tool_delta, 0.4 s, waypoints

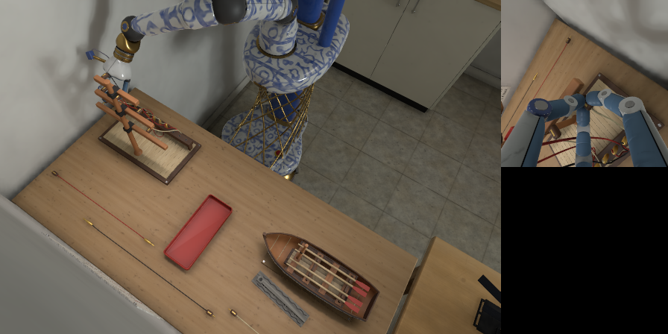R -432 972 766, -45 74 -50, 33 65 68, 6, tips 0 -8 144, 11 4 144, -12 5 144. Base. Camera 1152, 5 88 47, 100 -6 0

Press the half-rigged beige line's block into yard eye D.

R499498503500500500494t500502499i479497488m521497488 B500500500
